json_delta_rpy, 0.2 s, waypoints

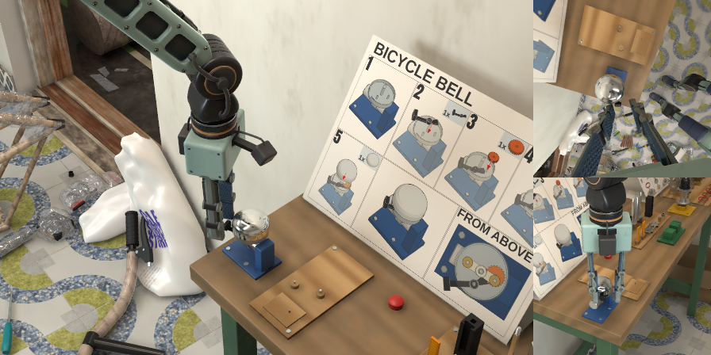R 502 129 91, 0 0 -100, -69 -73 0, 35. Base. Camera 150 -729 1026, 33 66 -68, 89 -46 -1

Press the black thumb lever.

{"arm": {"position": {"x": 0.7, "y": -0.7, "z": -0.6}, "rotation": {"roll": -0.1, "pitch": 0.0, "yaw": -0.6}}, "base": {"forward": -0.7, "left": -0.1, "turn_left": 0.0}}
